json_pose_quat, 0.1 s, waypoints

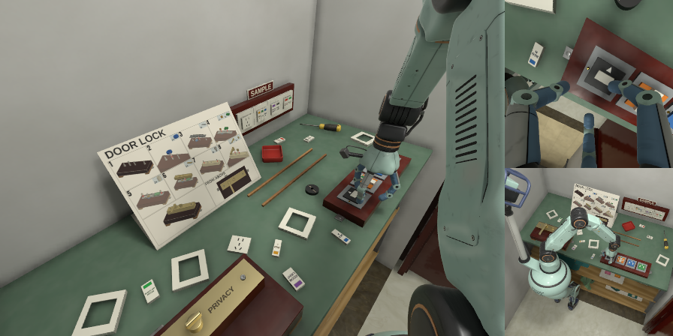R 249 -358 74, 0 13 -99, 6 -99 -13, 66, tips 0 -41 146, 35 21 147, -35 20 146. Base. Camera 65 182 547, 65 -48 -60, -63 -77 -6
{"arm": {"position": [0.249, -0.358, 0.074], "rotation": [0.064, -0.998, -0.029, -0.001], "gripper": 0.066, "thumb": [0.000, -0.041, 0.146], "index": [0.035, 0.021, 0.147], "middle": [-0.035, 0.020, 0.146]}, "base": [0.000, 0.000, 0.000]}

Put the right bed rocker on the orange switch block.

{"arm": {"position": [0.244, -0.320, 0.074], "rotation": [0.067, -0.997, -0.049, 0.001], "index": [0.036, 0.022, 0.148]}}
